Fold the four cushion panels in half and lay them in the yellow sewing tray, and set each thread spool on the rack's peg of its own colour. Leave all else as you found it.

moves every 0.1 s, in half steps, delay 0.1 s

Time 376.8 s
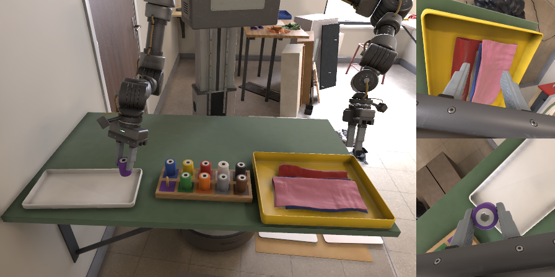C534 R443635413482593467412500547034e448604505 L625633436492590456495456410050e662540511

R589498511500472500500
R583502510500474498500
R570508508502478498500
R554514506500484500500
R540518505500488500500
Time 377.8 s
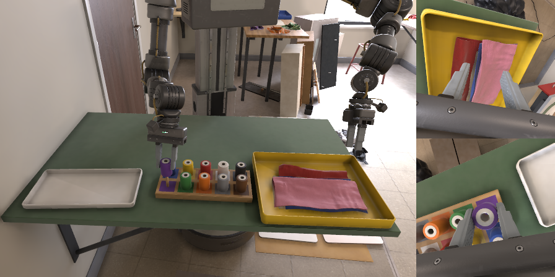C534 R471639416493593464402499519034e453605508 L625633436492590456495456410050e662540511

R500500500
R500504500
R500508500
R498510500
R498510500
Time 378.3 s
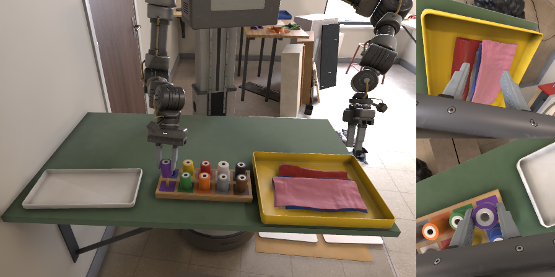C534 R471640416493593464402500519034e453605508 L625633436492590456495456410050e662540511

R500512500
R500512500
R500512500
R500512500
R500512500
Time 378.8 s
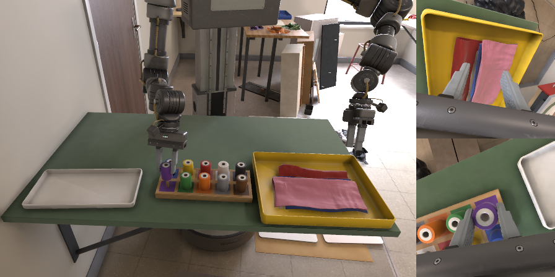C534 R471643416493593464402500519034e451605509 L625633436492590456495456410050e662540511

R500512502
R500512502
R500512500
R500510500
R500510500
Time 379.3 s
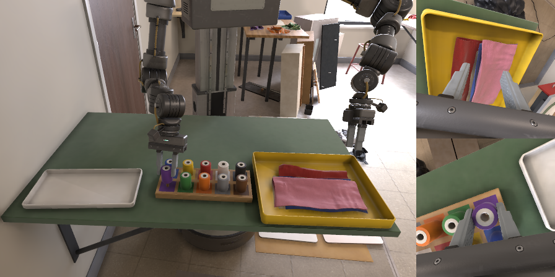C534 R471646416493593464402500519034e450605509 L625633436492590456495456410050e662540511

R500512500
R500512500e491498495
R500512500e491498495
R498512500e492498497
R500512500e498498500
